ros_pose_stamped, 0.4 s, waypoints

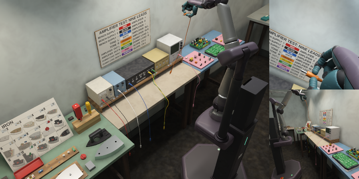R 432 -9 1470, 46 23 -86, 88 -3 47, 0, tips 18 34 106, 19 54 108, 7 45 63, -10 42 56, -22 41 51. Base. Camera -479 1134 2113, 60 -46 -65, -65 -76 -6
pose: {position: {x: 0.4323, y: -0.0088, z: 1.4697}, orientation: {x: 0.670, y: 0.692, z: 0.252, w: 0.088}}
gripper: {position: 0.0002}
thumb: {thumb_x: 0.0178, thumb_y: 0.0344, thumb_z: 0.1062}
index: {index_x: 0.0194, index_y: 0.0545, index_z: 0.1078}
middle: {middle_x: 0.0066, middle_y: 0.0447, middle_z: 0.0629}
ring: {ring_x: -0.0104, ring_y: 0.0421, ring_z: 0.0562}
little: {little_x: -0.0220, little_y: 0.0414, little_z: 0.0512}
base: {forward: 0.0000, left: 0.0000, turn_left: 0.000}

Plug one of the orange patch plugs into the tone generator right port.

pose: {position: {x: 0.4324, y: -0.0058, z: 1.4698}, orientation: {x: 0.669, y: 0.695, z: 0.251, w: 0.086}}
gripper: {position: 0.0000}
thumb: {thumb_x: 0.0185, thumb_y: 0.0401, thumb_z: 0.1038}
index: {index_x: 0.0200, index_y: 0.0492, index_z: 0.1053}
middle: {middle_x: 0.0065, middle_y: 0.0448, middle_z: 0.0628}
ring: {ring_x: -0.0106, ring_y: 0.0422, ring_z: 0.0558}
little: {little_x: -0.0216, little_y: 0.0415, little_z: 0.0513}
base: {forward: -0.0028, left: 0.1109, turn_left: 0.000}
